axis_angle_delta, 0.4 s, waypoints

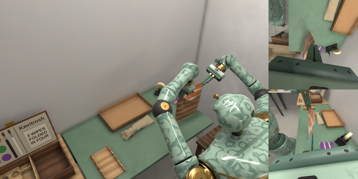R 536 -297 245, 10 87 -48, 98 1 22, 2. L 532 -93 245, 20 -1 -98, 98 1 20, 2. Base. Camera -110 647 1087, 65 -42 -64, -57 -82 -4

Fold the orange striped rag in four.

right position: -1.5 0.0 -1.8; rotation: 0.20 -0.98 0.00 1.6; gripper: 0.0
left position: -1.5 0.0 -1.7; rotation: -0.01 -1.00 -0.03 1.8; gripper: 0.0
base: 0.0 0.0 0.0
